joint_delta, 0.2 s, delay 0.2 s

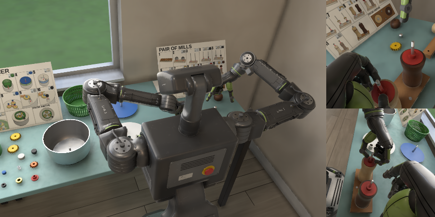R joints 86 88 -71 112 132 -86 -35, 305 -314 219, -28 10 -96, 35 94 -1, 71, tips 15 -12 123, 15 105 124, 6 44 74, -10 40 66, -21 40 59. L joints 94 9 -97 123 50 -62 104, 306 -156 132, -19 -33 -92, -87 50 0, 11, tips 18 -28 107, 18 -66 108, 6 -44 74, -10 -40 66, -22 -39 60. Torso joints 367. Base. Camera -544 342 1079, 68 -30 -67, -35 -94 6

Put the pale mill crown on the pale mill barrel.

R480518489470496498453483t500513501i500487501m500500499l499500500 L513533511509531515470501t500500500i500500500m500500500r500500500l500500500 B500500500
